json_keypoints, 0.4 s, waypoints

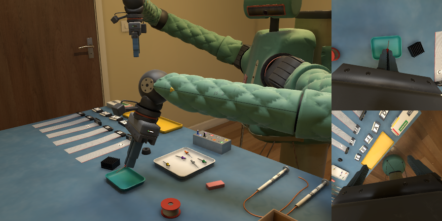R 641 20 277, 0 0 -100, 0 -100 0, 110. L 650 565 55, 36 13 -92, 34 -94 0, 4. Camera 586 1267 417, -5 -95 -30, -100 6 -3
{"right": {"points": [641.6, 20.2, 397.5, 641.3, 84.9, 277.3, 641.3, -45.1, 277.6]}, "left": {"points": [607.0, 548.8, 165.9, 654.4, 553.6, 55.1, 646.4, 575.7, 55.2]}}

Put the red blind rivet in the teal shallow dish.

{"right": {"points": [641.1, 20.1, 397.7, 641.0, 84.9, 277.6, 640.9, -45.1, 277.8]}, "left": {"points": [586.3, 540.8, 127.1, 651.5, 553.9, 26.8, 644.7, 572.8, 26.8]}}
